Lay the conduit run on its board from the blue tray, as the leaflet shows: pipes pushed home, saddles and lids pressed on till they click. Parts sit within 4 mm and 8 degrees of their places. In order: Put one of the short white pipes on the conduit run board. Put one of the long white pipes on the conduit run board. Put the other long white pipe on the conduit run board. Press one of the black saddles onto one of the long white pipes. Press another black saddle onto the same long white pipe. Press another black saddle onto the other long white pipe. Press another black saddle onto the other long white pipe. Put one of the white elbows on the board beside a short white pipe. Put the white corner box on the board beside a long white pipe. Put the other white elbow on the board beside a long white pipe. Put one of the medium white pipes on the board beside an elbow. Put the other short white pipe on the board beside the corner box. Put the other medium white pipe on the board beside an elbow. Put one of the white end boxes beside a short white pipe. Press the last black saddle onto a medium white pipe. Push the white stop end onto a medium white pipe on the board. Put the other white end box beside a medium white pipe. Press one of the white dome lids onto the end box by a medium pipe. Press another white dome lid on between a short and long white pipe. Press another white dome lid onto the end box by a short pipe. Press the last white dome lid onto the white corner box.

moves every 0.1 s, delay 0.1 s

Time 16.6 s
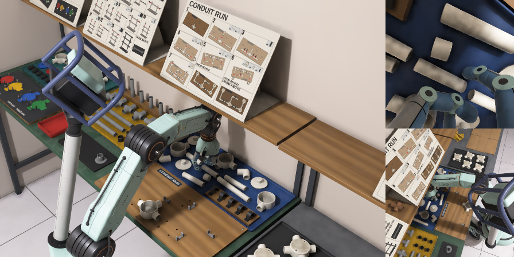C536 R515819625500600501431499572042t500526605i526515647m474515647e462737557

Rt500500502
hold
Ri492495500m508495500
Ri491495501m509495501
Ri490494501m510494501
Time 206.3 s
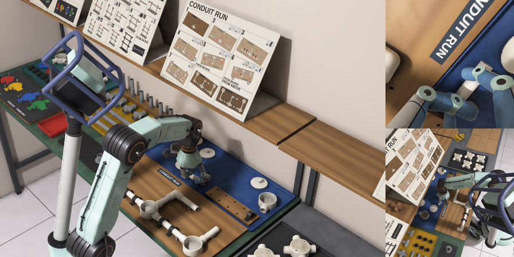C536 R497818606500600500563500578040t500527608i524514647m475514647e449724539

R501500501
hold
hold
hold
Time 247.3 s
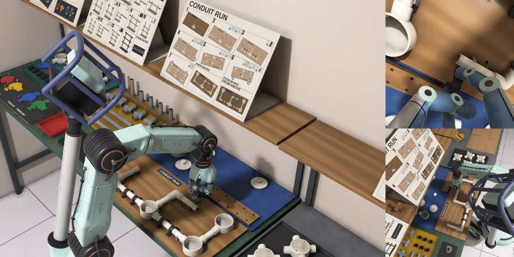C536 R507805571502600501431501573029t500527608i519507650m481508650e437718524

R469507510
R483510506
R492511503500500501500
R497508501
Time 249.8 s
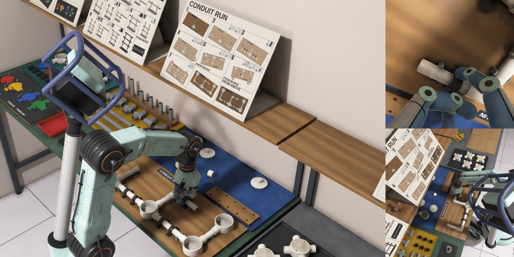C536 R496815576501600499432502573028t500527608i519507650m481507650e436718523

R500506499
R500508499
R500510499
R500512499
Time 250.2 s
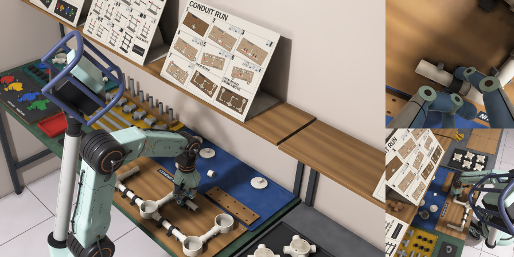C536 R495816576501600499432501573028t500527608i519506650m481507650e436718523

R500511499
R501500500
R501500499499500500500
hold
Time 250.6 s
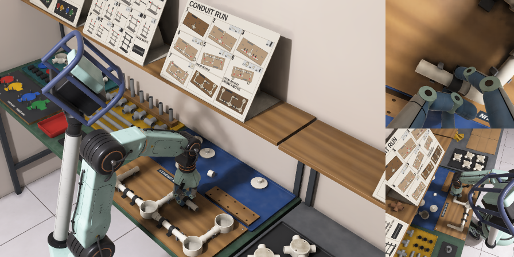C536 R496815576501600499432501573028t500527608i520506650m482507650e436718523

hold
hold
hold
R500501499i510506501m490506501
Ri511506500m489506500
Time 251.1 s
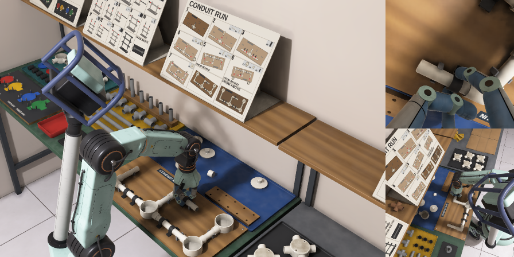C536 R496815576501600499432502573029t500527608i519507650m481507650e436718523

Ri510505499m490506499
Ri511506499m489506499
Ri508504500m491505500
Ri500501501m497502501
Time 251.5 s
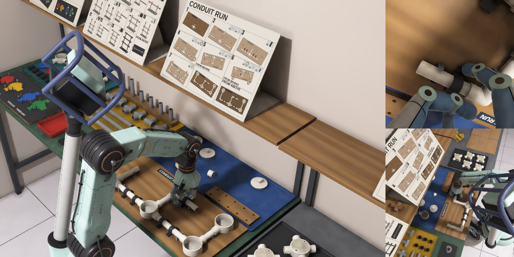C536 R496816576501600499432502573046t500527608i531513649m470514649e436718523

Ri495500499m504500499
Ri494500498m507499498
Ri496500497
Ri498501498m503500498
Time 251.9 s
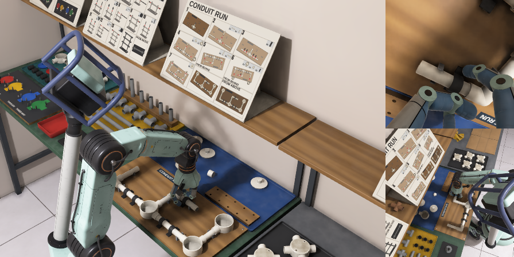C536 R496816576501600499432502573043t500527608i527514648m472515648e436718523

hold
hold
R500492500t500487517i495497499m505497499
R501484502t500452537i500500499m500500499
R504481508501498499500t500451534i501501500m499500500
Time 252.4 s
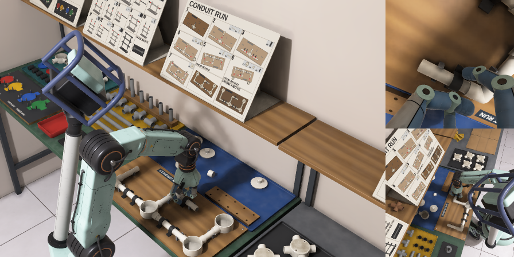C536 R496813576501600499432502573034t500520618i524514647m476514647e435718522

R509482515502496498500
R514489523503495497500t500481505
R518495531504493496500t500491502
R521501536504492495500
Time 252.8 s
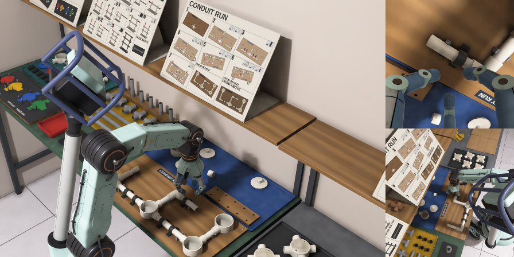C536 R500807584505600502427502569041t500473646i526515647m474514647e437718523

R523504539504491495500
R524505542505491494500
R524505542505491494500
R523505539505492494500
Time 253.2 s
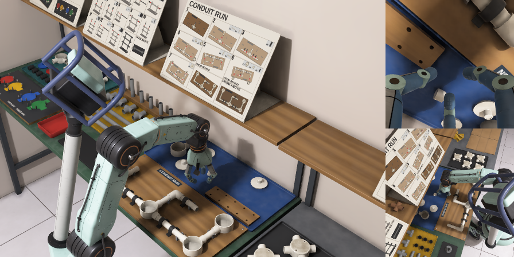C536 R510809602512599509419504559044t500470647i526515647m474514647e445721533

R521506535504492494500
R516505527503494495500
R510504517503496497500
R505502508502498498500
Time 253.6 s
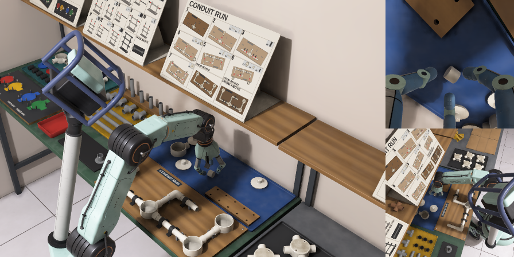C536 R518811616517597515414507550044t500470647i526515647m474514647e452726541

hold
hold
R500500500
hold
R501502500498503503500
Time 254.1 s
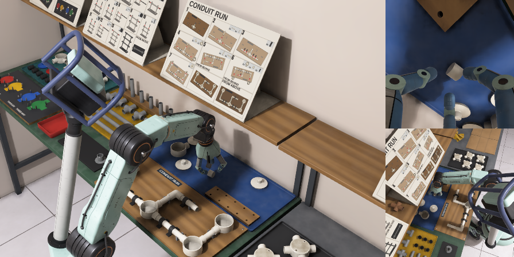C536 R519811617518597516413508550044t500470647i526515647m474514647e453727542

R501503500496505506500
R502505501495506508500
R502506501494507508500
R502509500493507508500
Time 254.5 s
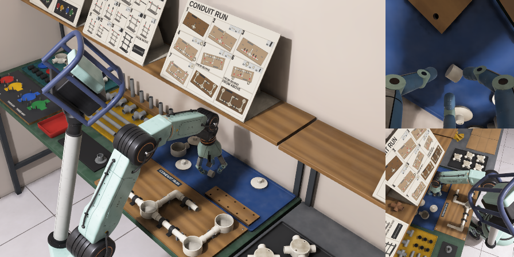C536 R519812617512599511416504555044t500470647i526515647m474514647e456729546

R501511501494506507500
R501512501496503505500
R500512500497501503500
R500508500
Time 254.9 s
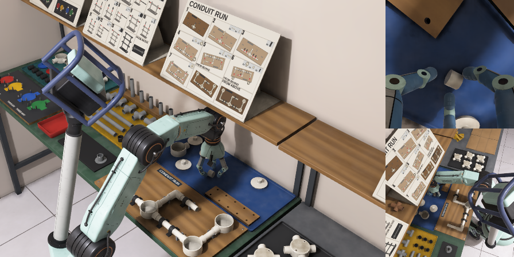C536 R520817617502600502421501561044t500470647i526515647m474514647e461735552

hold
hold
hold
Rt500514501i490494500m509495500
hold
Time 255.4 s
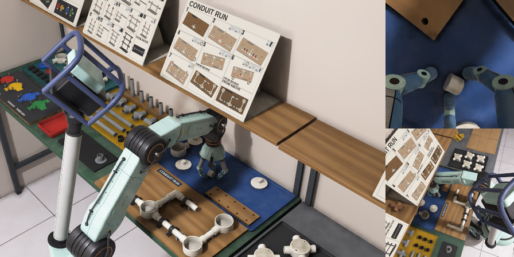C536 R520819617501600500421501561044t500470647i526515647m474514647e462736553

Rt500516500m508496500
Rt500510499
Ri495498499m507498499
Rt500504499i493498498m509497498
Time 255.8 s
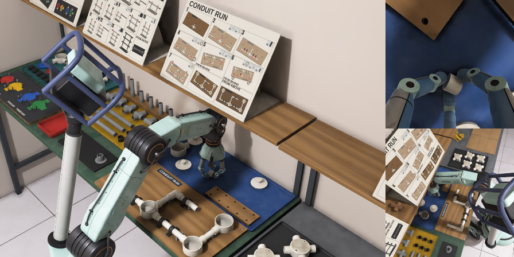C536 R520819617501600501421501561022t500487648i519510648m480510648e462735553

Rt500505497i490497496m511496496
Rt500506497i489497495m513496495
Rt500507496i487496494m514495493
Rt500508496i486496493
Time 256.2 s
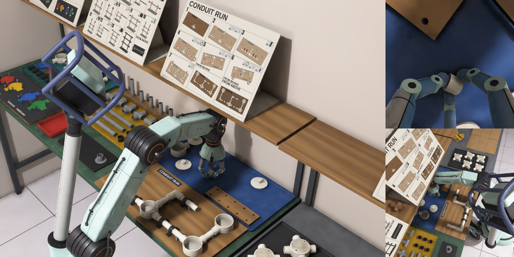C536 R520819617501600501421501561019t500489647i518510647m482510648e462735553

hold
hold
R500492499504500496500
R499485496507500493500
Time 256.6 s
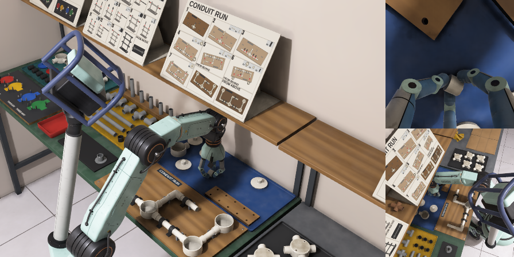C536 R520819617501600501421501561018t500490646i518511647m482511647e462736553

R495485486506501494500
R494490476504503496500
R493493465500504500500
R491495456497504504500
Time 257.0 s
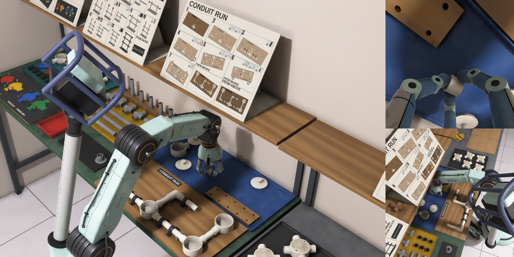C536 R518814611510599509422502563018t500490646i518511646m482511647e455728544

R490496450495504506500
R490496448495505506500
R489496448496505505500
R489496448497505503500
